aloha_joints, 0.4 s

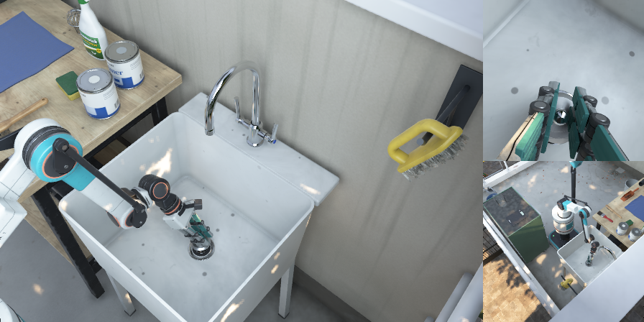R joints 3 64 162 -30 77 69, 673 -158 632, 20 -49 -85, -93 -36 -1, 19. Torso joints 20. Camera 184 -742 1993, 47 40 -79, 65 -76 0
[0.057, 1.109, 2.828, -0.519, 1.339, 1.206, 0.16, 0.020]

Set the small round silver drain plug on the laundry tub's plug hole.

[0.061, 1.112, 2.826, -0.512, 1.346, 1.202, 0.00, 0.020]
